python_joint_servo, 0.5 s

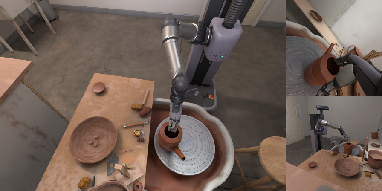R joints 136 39 30 85 -72 -37 34, 616 -231 144, 0 0 -100, 100 0 0, 81, tips 13 -10 103, 18 89 104, 3 90 105, -11 90 102. Torso joints 493. Camera 935 -310 819, -54 -13 -83, -19 98 -2
arm.servo_j([2.367, 0.676, 0.530, 1.481, -1.262, -0.654, 0.586])
arm.gripper.move(0.081)
arm.move_thumb(0.013, -0.010, 0.103)
arm.move_index(0.018, 0.089, 0.104)
arm.move_middle(0.003, 0.090, 0.105)
arm.move_ring(-0.011, 0.090, 0.102)
torso.move(0.493)

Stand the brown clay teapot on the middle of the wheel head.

arm.servo_j([2.316, 0.656, 0.468, 1.511, -1.325, -0.544, 0.668])
arm.gripper.move(0.046)
arm.move_thumb(0.013, 0.012, 0.105)
arm.move_index(0.018, 0.066, 0.106)
arm.move_middle(0.003, 0.067, 0.105)
arm.move_ring(-0.010, 0.067, 0.102)
